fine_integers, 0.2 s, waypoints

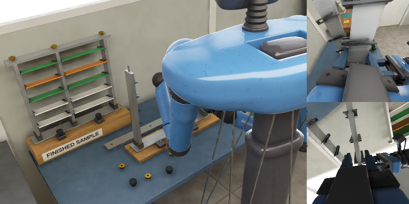R 463 -27 263, 98 21 3, -21 93 31, 42. L 502 -35 330, 20 -93 -32, -96 -12 -27, 56. Base. Camera -755 605 1074, 81 -26 -52, -35 -93 -7
46264,-2673,26270,802,15569,4132,4160,50181,-3483,32975,14728,-15767,13358,5562,0,0,0

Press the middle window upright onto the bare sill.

46473,-2606,26313,801,15565,4134,4160,50176,-3452,33052,14723,-15771,13386,4566,-4,5,-2
